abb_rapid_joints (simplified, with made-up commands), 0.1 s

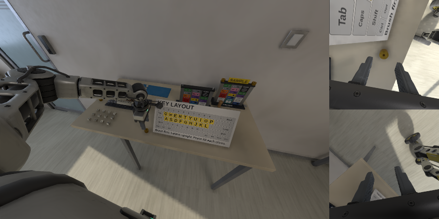R joints 109 94 -101 127 -86 98 -36, 300 -379 260, 0 0 -100, -94 35 0, 44. L joints 78 51 -103 99 -101 70 -31, 431 248 77, 0 0 -100, -99 -14 0, 47. Torso joints 479. Base. Head 19 45. Camera 117 27 555, 67 23 -71, 33 -94 0
T_ROB_R: MoveAbsJ [109.3,93.9,-100.7,127.0,-85.9,97.6,-36.1], v10, fine, tool0;
T_ROB_R: g_MoveTo 43.8;
T_ROB_L: MoveAbsJ [78.3,51.5,-102.7,99.2,-101.1,70.0,-31.4], v10, fine, tool0;
T_ROB_L: g_MoveTo 47.0;
Set_torso [479.4];
Set_base [0.0,0.0,0.0];
Set_head [19.1,45.0];

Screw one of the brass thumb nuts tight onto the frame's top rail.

T_ROB_R: MoveAbsJ [109.3,93.8,-100.7,127.0,-85.9,97.6,-36.0], v10, fine, tool0;
T_ROB_L: MoveAbsJ [76.9,50.8,-103.0,97.9,-102.0,68.6,-31.5], v60, fine, tool0;
